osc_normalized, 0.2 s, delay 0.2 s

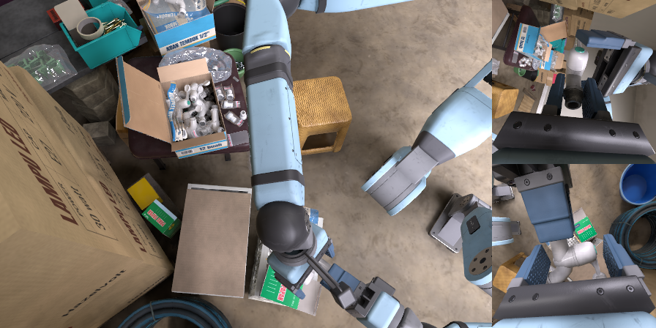R 598 -223 707, -5 46 -89, 100 8 -1, 80. L 581 -184 704, 9 -99 -14, 3 -13 99, 28. Camera 702 -279 1311, -26 -26 -93, -70 71 0

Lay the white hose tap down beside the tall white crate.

[0.000, 0.000, 0.000, 0.000, 0.000, 0.000, -0.72, 0.000, 0.000, 0.000, 0.000, 0.000, 0.000, 1.00]
